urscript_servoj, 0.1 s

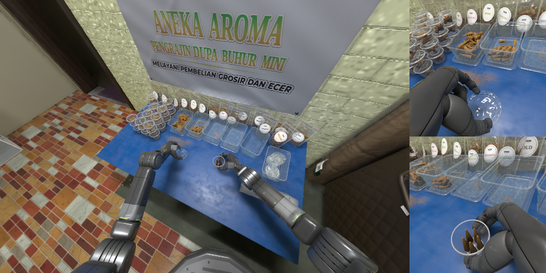R joints 58 13 -59 58 -160 13 -106, 651 20 311, 8 69 -72, 99 -12 0, 44, tips 15 15 124, 24 75 125, 6 73 125, -10 42 56, -22 42 51. L joints 39 13 -3 85 18 -51 31, 660 243 373, 16 -39 -91, -93 -38 0, 32, tips 16 -14 124, 16 -77 125, 6 -45 62, -10 -43 56, -22 -41 51. Torso joints 21. Camera 324 14 1027, 57 13 -81, 13 -99 -7
servoj([1.0059, 0.2224, -1.0272, 1.0123, -2.7888, 0.2342, -1.8520]) # right
rq_move(139) # right
set_thumb([0.015, 0.015, 0.124]) # right
set_index([0.024, 0.075, 0.125]) # right
set_middle([0.006, 0.073, 0.125]) # right
set_ring([-0.010, 0.042, 0.056]) # right
set_little([-0.022, 0.042, 0.051]) # right
servoj([0.6807, 0.2222, -0.0462, 1.4815, 0.3076, -0.8979, 0.5357]) # left
rq_move(171) # left
set_thumb([0.016, -0.014, 0.124]) # left
set_index([0.016, -0.077, 0.125]) # left
set_middle([0.006, -0.045, 0.062]) # left
set_ring([-0.010, -0.043, 0.056]) # left
set_little([-0.022, -0.041, 0.051]) # left
set_torso([0.021])

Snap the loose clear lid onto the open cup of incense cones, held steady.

servoj([1.0057, 0.2203, -1.0284, 1.0055, -2.7885, 0.2302, -1.8526]) # right
rq_move(177) # right
set_thumb([0.016, 0.027, 0.123]) # right
set_index([0.023, 0.068, 0.124]) # right
set_middle([0.006, 0.069, 0.124]) # right
set_ring([-0.011, 0.043, 0.056]) # right
servoj([0.6971, 0.2175, -0.1649, 1.4860, 0.3121, -0.8910, 0.5634]) # left
rq_move(212) # left
set_thumb([0.016, -0.022, 0.123]) # left
set_index([0.016, -0.068, 0.124]) # left
set_middle([0.006, -0.045, 0.063]) # left
set_little([-0.021, -0.041, 0.052]) # left
